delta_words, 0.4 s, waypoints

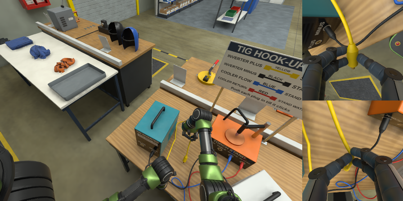R 254 818 418, 25 96 -10, 93 -27 -26, 0, tips 0 -9 146, 12 5 147, -12 6 147. L 23 845 225, -16 86 48, 16 50 -85, 14, tips 0 15 144, 12 -18 147, -12 -14 146. Base. Camera 978, 0 74 67, 100 0 0

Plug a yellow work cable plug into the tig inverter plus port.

R left 7 down 21 away 2 tipaway 0t500536475i500473483m500471482 L left 45 up 3 away 8 tipaway 3 cw 29 close 14t500469482i500529486m500527486 B500500500
